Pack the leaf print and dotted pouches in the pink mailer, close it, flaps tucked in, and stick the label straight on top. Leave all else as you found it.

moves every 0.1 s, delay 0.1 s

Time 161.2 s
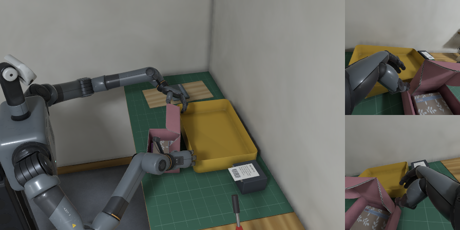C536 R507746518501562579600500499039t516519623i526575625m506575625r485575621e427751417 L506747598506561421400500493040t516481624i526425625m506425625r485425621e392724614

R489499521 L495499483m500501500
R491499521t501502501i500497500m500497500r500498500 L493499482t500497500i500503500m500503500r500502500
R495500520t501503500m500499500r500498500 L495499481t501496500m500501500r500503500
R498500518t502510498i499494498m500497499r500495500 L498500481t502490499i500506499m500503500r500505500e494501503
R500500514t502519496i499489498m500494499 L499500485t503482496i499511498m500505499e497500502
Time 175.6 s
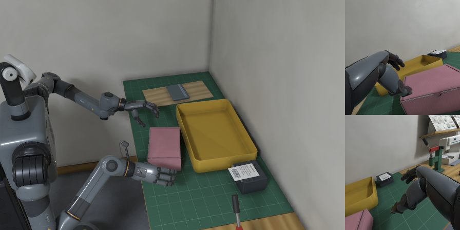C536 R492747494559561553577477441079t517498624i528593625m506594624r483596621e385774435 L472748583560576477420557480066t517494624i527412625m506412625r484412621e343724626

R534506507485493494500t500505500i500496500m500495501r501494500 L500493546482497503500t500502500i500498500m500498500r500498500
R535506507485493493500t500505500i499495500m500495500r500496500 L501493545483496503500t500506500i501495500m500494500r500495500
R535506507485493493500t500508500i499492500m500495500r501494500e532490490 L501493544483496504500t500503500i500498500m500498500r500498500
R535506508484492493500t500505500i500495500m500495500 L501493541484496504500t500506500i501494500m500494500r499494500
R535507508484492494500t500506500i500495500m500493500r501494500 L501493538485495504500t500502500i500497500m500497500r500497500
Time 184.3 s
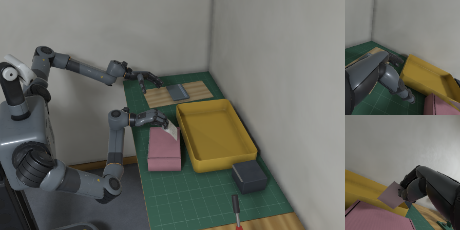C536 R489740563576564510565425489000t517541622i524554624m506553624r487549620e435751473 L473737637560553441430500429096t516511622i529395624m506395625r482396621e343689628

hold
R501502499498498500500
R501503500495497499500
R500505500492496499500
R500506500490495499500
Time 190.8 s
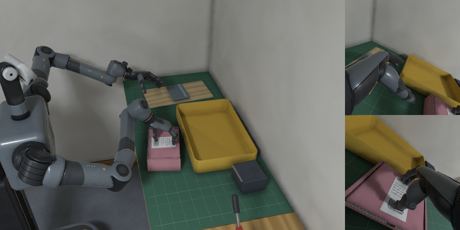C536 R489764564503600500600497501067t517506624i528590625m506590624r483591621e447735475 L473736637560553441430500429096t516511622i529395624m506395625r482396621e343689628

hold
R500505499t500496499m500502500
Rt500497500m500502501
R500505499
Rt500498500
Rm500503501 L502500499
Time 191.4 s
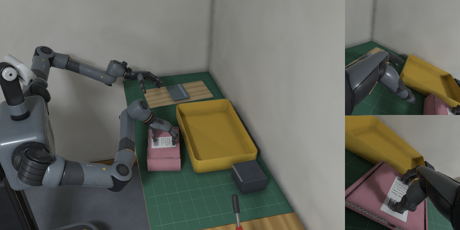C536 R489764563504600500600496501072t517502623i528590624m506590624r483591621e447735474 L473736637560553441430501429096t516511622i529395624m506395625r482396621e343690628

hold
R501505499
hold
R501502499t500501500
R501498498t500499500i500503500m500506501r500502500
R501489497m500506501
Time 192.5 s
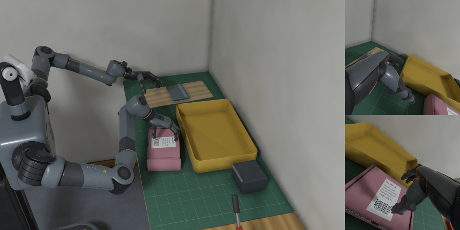C536 R490752556508600501600492502083t516497623i528596625m506597624r483596621e450733470 L473736637560553441430500429096t516511622i529395624m506395625r482396621e343689628

R508481456501499490500t500495500i500505501m500506501r499506500e505501455
R507483454500500489500t500499500i500502500m500502500r500502500e503499455
R506483454499501488500t501495499i500502500m500506500r499506500e500499455
R506484455499501487500i500504499m500504500e497498456
R505485459499501488500i500503500
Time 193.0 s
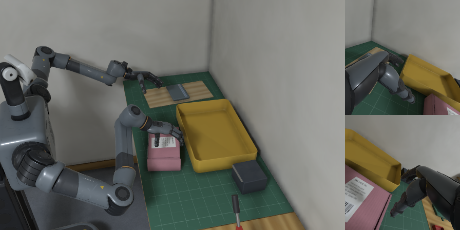C536 R495742532528596503596472502095t517491623i529601625m506603625r482603621e451734446 L473737637560553441430500429096t516511622i529395624m506395625r482396621e343690628

R504488465499501490500i500502500
R503491475499501493500
R502495484499500495500
R501498493
R500499498
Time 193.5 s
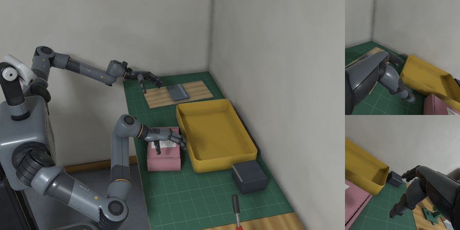C536 R497737517542591501591458502096t517489622i529604624m506605625r482605621e448733430 L473736637560553441430500429096t516511622i529395624m506395625r482396621e343690628

hold
hold
hold
hold
hold
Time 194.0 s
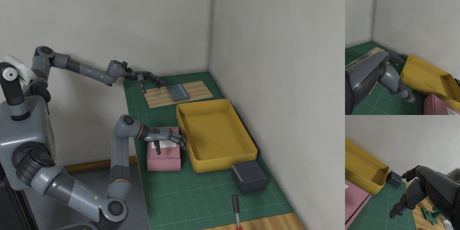C536 R497737517542591501591458502096t517489622i529604624m506605625r482605621e448733430 L473737637560553441430500429096t516511622i529395624m506395625r482396621e343690628

hold
hold
hold
hold
hold
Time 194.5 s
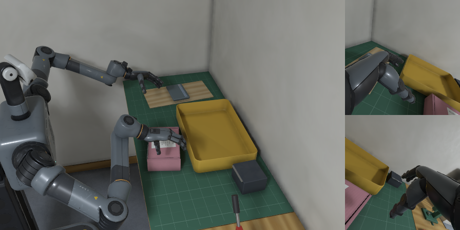C536 R497737517542591501591458502096t517489622i529604624m506605625r482605621e448733430 L473737637560553441430500429096t516511622i529395624m506395625r482396621e343690628

done
